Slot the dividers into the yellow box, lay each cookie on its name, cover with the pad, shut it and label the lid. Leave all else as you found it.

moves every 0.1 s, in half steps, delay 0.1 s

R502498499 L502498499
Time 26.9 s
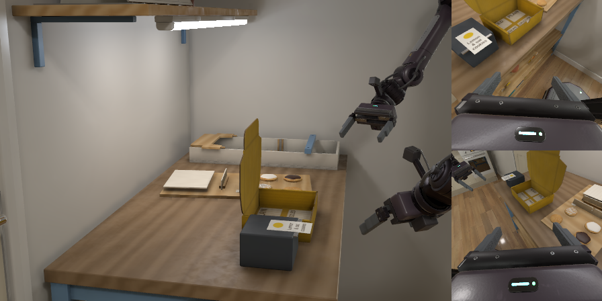C513 R597581645443550435425502567110e681482699 L584600521470565569592502539110e665517445

B502497505
B507489516
L501500502 B515478532
B522467547
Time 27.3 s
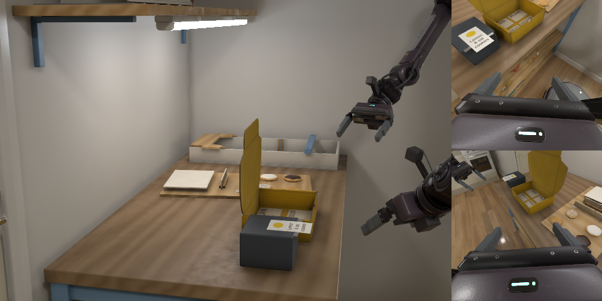C513 R591580643446550432422502563110e672482703 L584600519466565568590502543110e668518449

B528460558
B532455565
B534454569
B533455568
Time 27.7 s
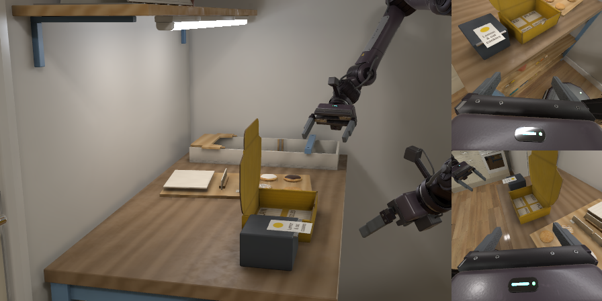C513 R563581642461549423412503547110e632483714 L580600519454565560580502560110e678518464

B530458563
B526464554
B520472542
B513482527
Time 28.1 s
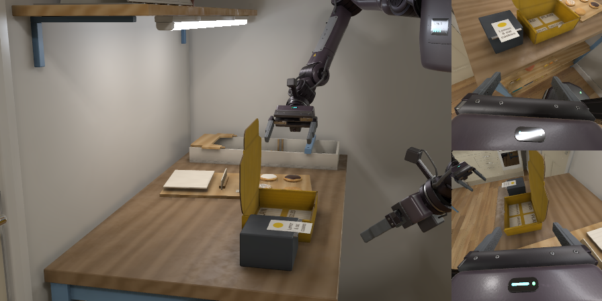C513 R541581634474550417405503531110e596482718 L578601516444566551569502572110e684517479

B505492512
R509496498
hold
hold
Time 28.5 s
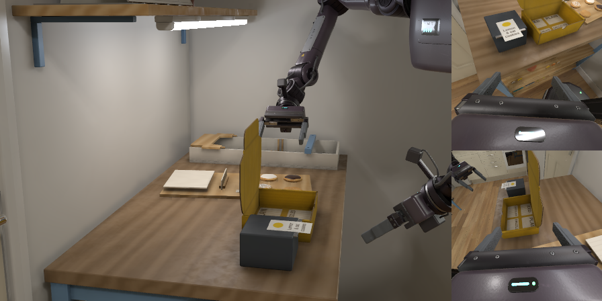C513 R540580633476550417404502529110e592482717 L579600515443565550567502574110e685517480

hold
hold
hold
hold
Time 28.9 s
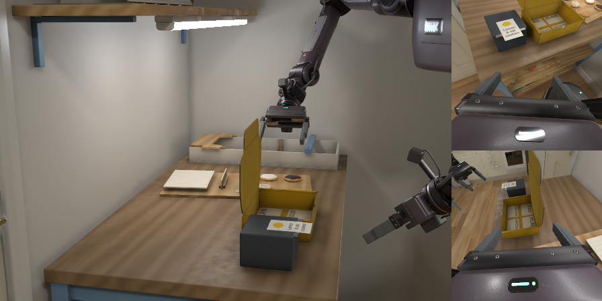C513 R539581633476550417404503529110e592482717 L578601515443565550567502574110e684518480

hold
hold
R490510519504498499460
R472524538512494498460
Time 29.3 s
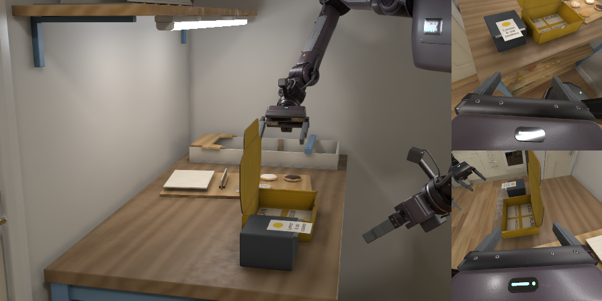C513 R538582635477551417404502529110e592483717 L579600515443565550567502574110e685517481

R456538559517492499460
R447546574519490498500
R445550581522488498500
R445550581524490498460
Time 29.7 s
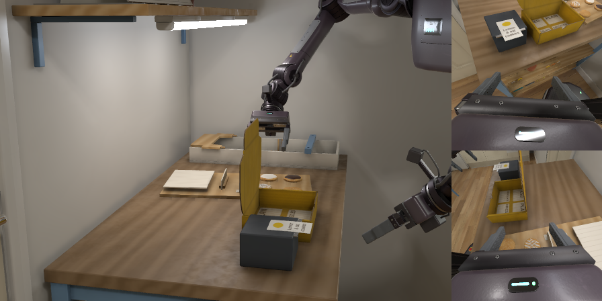C513 R527592650484562423402500521080e591490717 L578600515443565550567502574110e684517481

R448546576523490497460
R455542568520492496460
R467530548514494499473
R480520532510496500500
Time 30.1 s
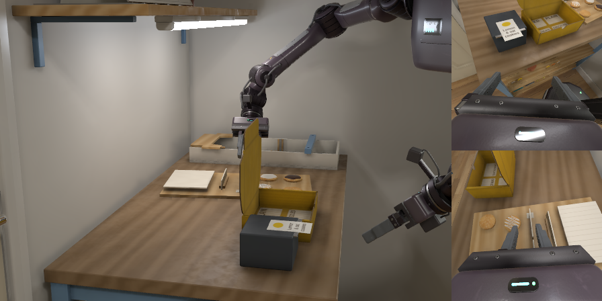C513 R516601664489572432401500515024e586502712 L578600515443565550567502574110e685517481

R493508516506498498500
hold
hold
R504500499501500502500
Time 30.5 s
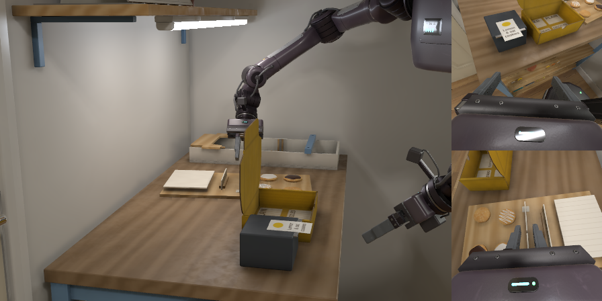C513 R515602666491574434401500514024e585503711 L579600515443565550567502574110e685517480

R503500500
R503498500
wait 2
R504496499
R507496499
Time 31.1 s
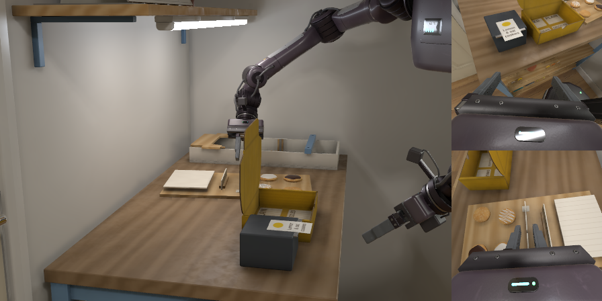C513 R515602666490574434401500514024e585503711 L579600515443565550567502574110e685517480

hold
hold
hold
R501520492
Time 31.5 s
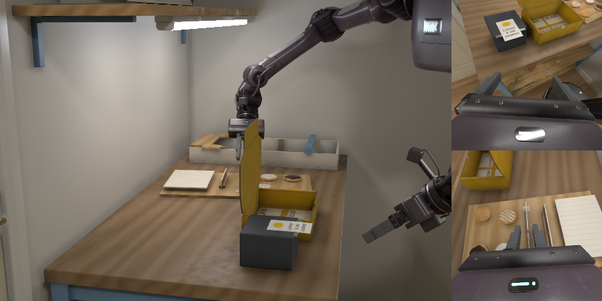C513 R515602666490574434401500514024e585503711 L579600515443565550567502574110e685517480

R500544482500498500500
R501550479
R499544480500500500500
R503538485
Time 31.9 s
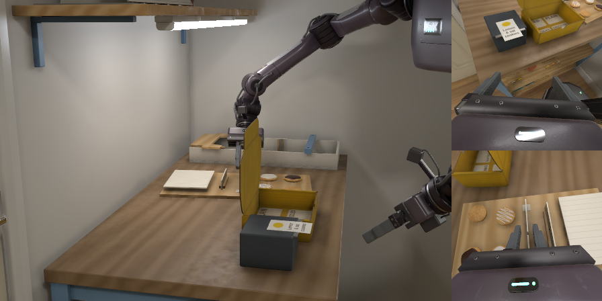C513 R515611663491574434401500513024e582511706 L579600515443565550567502574110e685517481

R503530487
R502516493
hold
R502498499
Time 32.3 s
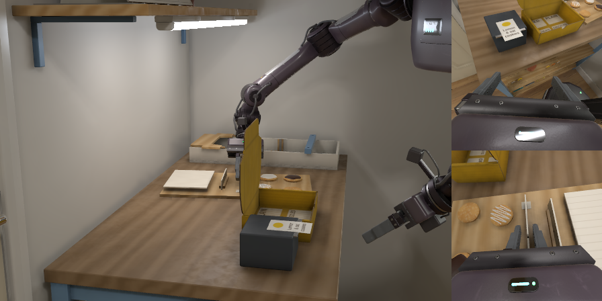C513 R515617661491574434401500513024e581514703 L579600515443565550567502574110e685517480

R503498500500500500475
hold
hold
hold
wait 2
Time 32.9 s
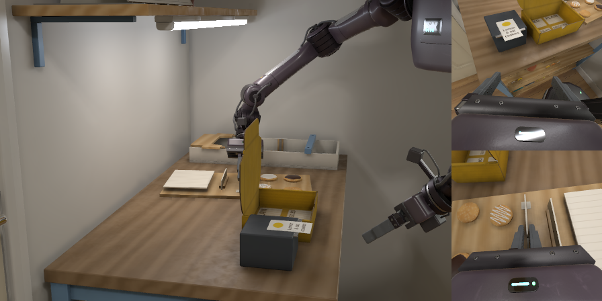C513 R515617661491574434401500513002e581514703 L579600515443565550567502574110e685517480

hold
hold
R508474494
R517450486500502500500
R542446469
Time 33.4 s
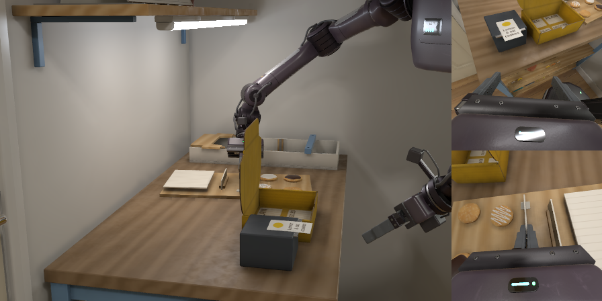C513 R515613660491574434401500514002e583510707 L578601515443565550567502574110e685517480

R568452447500502500500
R584450432500504500500
R589448425498504501500
R591450421498504501500
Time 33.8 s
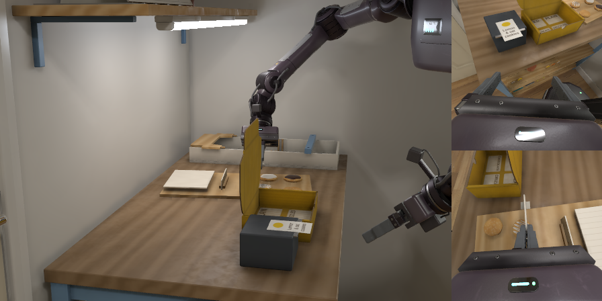C513 R530602648489575435401500516002e590495716 L579600515443565550567502574110e685517480

R585454418499504498500
R572464405499504498500
R553478395
R525498385498502501500
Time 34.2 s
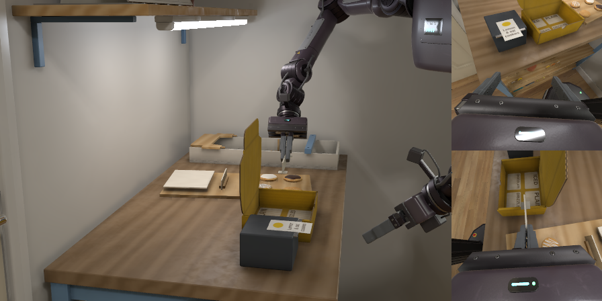C513 R546594629487575435402500520002e591491716 L579600515443565550567502574110e684518481

R499514382
R485524380500502500500
R478528384e470614432
R477528387500502500500e467598421
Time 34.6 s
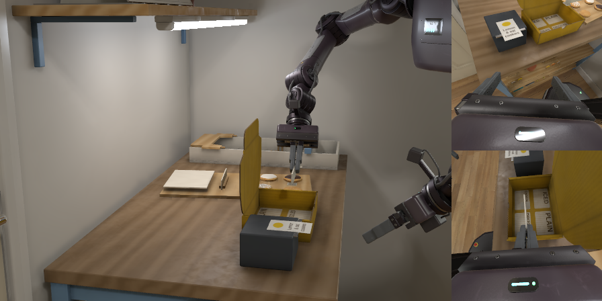C513 R546598602486574434402500521002e586516706 L579600515443565550567502574110e684518481

R479526396
R487520420
R492512449
R498504478
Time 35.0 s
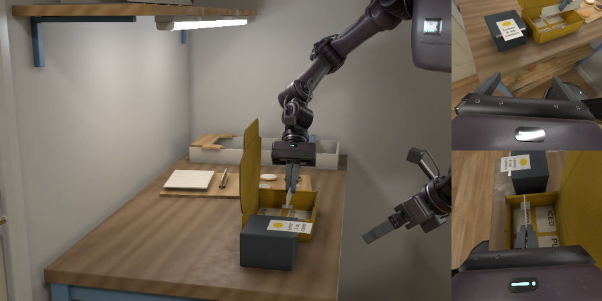C513 R541603582486574435402500522002e582529692 L579601515443565550567502574110e685517480

hold
hold
hold
hold
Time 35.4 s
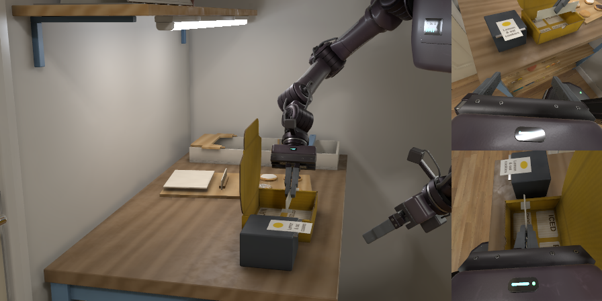C513 R541603580485574435402500522002e581530692 L579600515443565550567502574110e685517480

hold
R500500503
R498500504
hold
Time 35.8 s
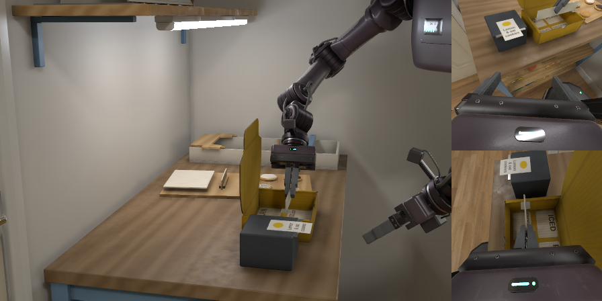C513 R540604580485574435402500522002e581530692 L579601515443565550567502574110e685517480

hold
R501500502
hold
R497510503
R487532506
R479548506
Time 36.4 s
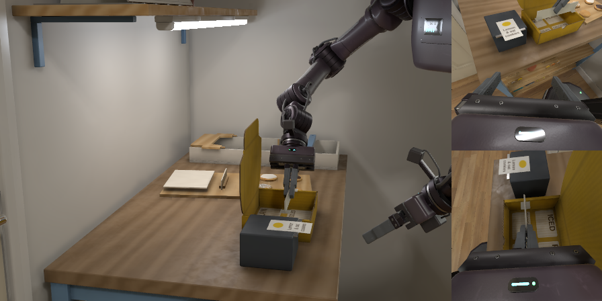C513 R539606581486574435402500522002e581531690 L579600515443565550567502574110e685517480

R479550506
R484544505
R491536505
R497524503500502500516
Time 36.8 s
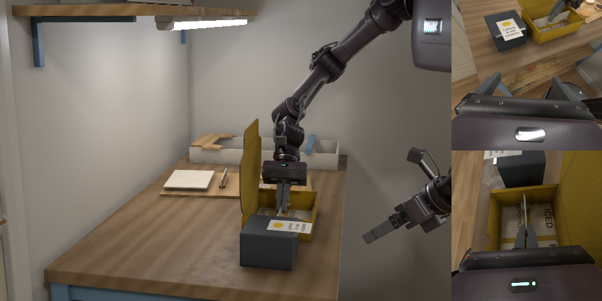C513 R535616582486574435402500522002e581534686 L579601515443565550567502574110e685517480

R500510503
R503502503
hold
hold
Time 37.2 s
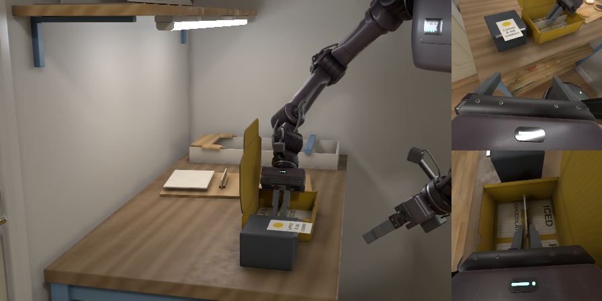C513 R535619582485574435403500522018e581534686 L579600515443565550567502574110e685517480

hold
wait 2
R507470499
R515444503501498502506
R523440522501496502500
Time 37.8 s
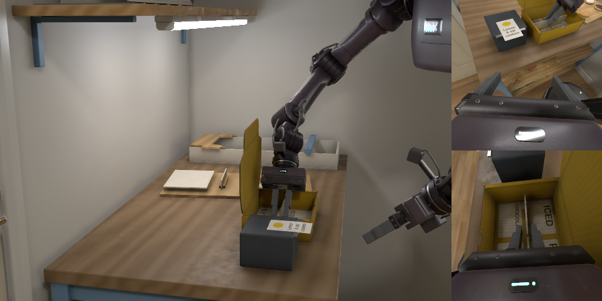C513 R536614582485574435403500522018e581532688 L579601515443565550567502574110e685517480

R529450546500496500500
R536462576502494499500
R541468601504494499500
R535472613504494499500
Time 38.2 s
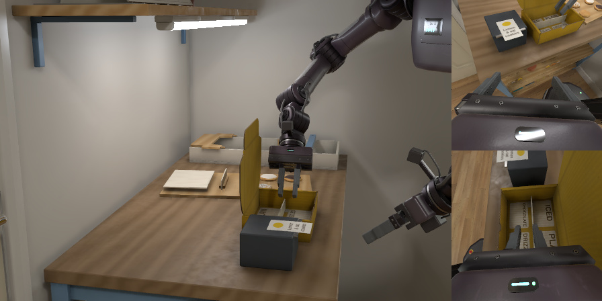C513 R542605594487576436402500519024e585520703 L579601515443565550567502574110e685517480

R524476615503492500500
R497480613502492499500
R466486607502494499500
R437496597503496500500
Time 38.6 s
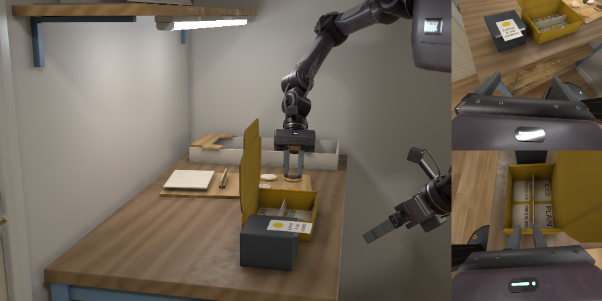C513 R544599619491577437401500514024e589501713 L579600515443565550567502574110e684517481

R420502588
R412504582502498499500
R414504581
R412502579
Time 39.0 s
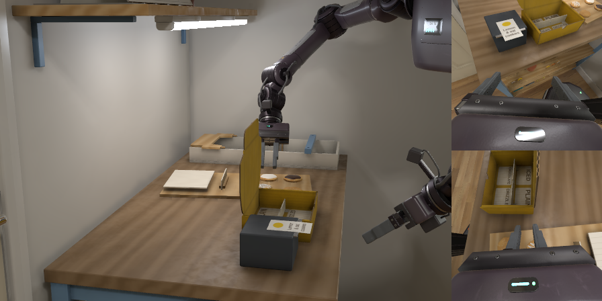C513 R526600639493578438401500512024e586503712 L579600515443565550567502574110e685517481

R412504579501498502500
R417504575
R425504569
R443502554502500499500e442510444
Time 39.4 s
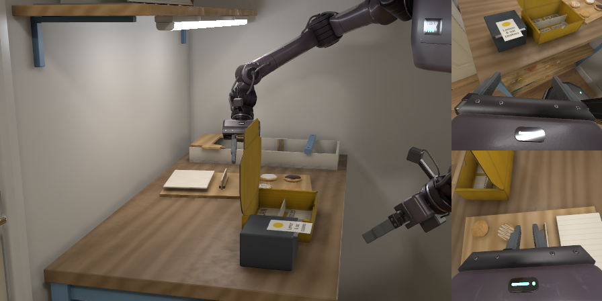C513 R507601656493578438401500511024e577509703 L579600515443565550567502574110e685517480

R462500536e452498454
R481498521504500502500
R498498507
hold
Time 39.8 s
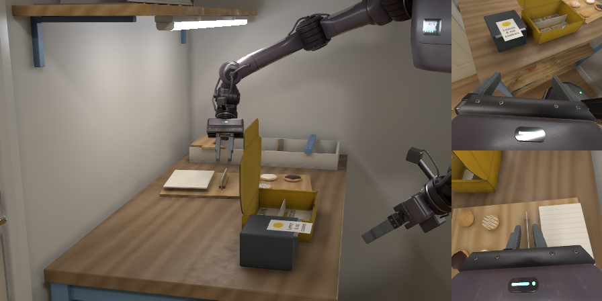C513 R500602663494579439401500510024e571509697 L578601515443565550567502574110e685517480

hold
hold
hold
R503498497
